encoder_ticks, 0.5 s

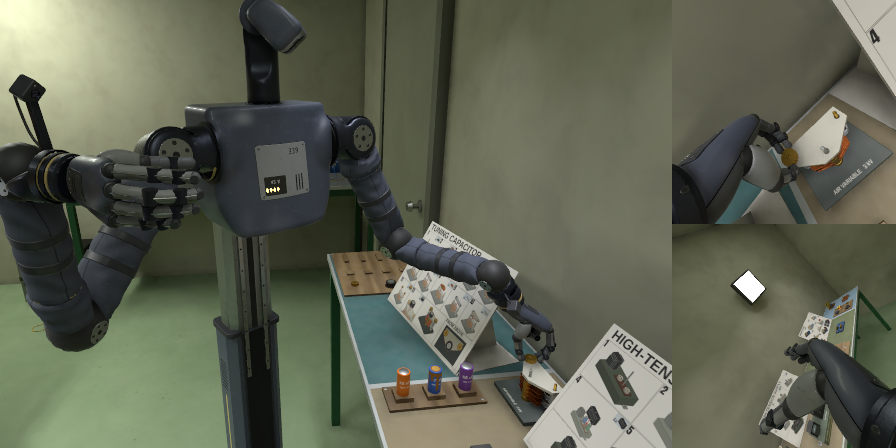R joints 13 36 44 129 91 -77 74, 422 -313 603, 32 95 -4, 95 -32 -1, 96, tips 15 -12 123, 21 106 124, 4 106 125, -13 107 122, -28 104 102. L joints 5 24 -2 92 -4 -73 54, 505 423 82, 0 -1 -100, -67 -75 1, 26, tips 18 -26 124, 24 -67 125, 6 -66 124, -10 -40 58, -22 -40 53. Torso joints 929. Base. Camera 939 -496 711, -75 58 -32, 62 79 0
2192,2457,2554,3521,3082,1169,2894,96,15,-12,123,21,106,124,4,106,125,-13,107,122,-28,104,102,2103,2325,2028,3094,2000,1220,2658,26,18,-26,124,24,-67,125,6,-66,124,-10,-40,58,-22,-40,53,929,0,0,2048

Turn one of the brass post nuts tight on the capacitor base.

2193,2458,2555,3521,3083,1168,2895,96,15,-12,123,21,106,124,4,106,125,-13,107,122,-28,104,102,2218,2200,2055,2986,1779,1010,2946,20,15,-26,124,24,-59,126,6,-60,125,-10,-40,66,-21,-39,60,929,0,0,2048
